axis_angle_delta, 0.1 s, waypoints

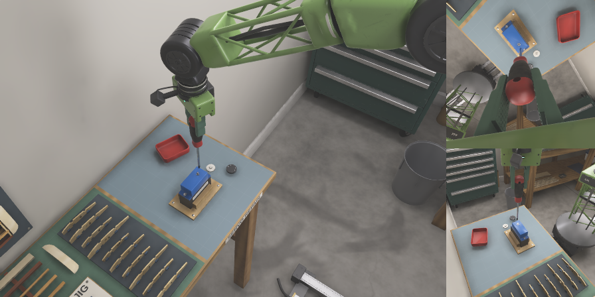R 908 -36 1131, 0 0 -100, 80 -59 0, 31. Base. Camera 599 541 1886, 24 -57 -79, -93 -37 -1

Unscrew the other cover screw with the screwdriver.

position: 0.3 1.4 0.0; rotation: 0.00 -0.01 -1.00 27.6; gripper: 0.0
base: 0.0 0.0 0.0
